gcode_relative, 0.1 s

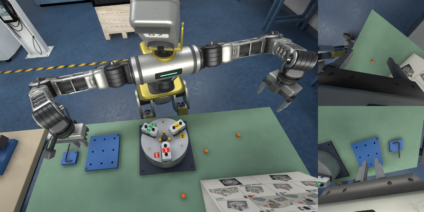R 290 -400 182, 0 -1 -100, -17 -99 1, 20. L 291 401 182, 0 0 -100, 98 18 0, 100. Base. Camera 604 -133 757, -58 9 -81, 23 97 -6

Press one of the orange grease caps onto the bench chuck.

T2 G91 G1 X2.8 Y-9.8 Z1.0 A0.0 B0.0 C-0.5 S60.1
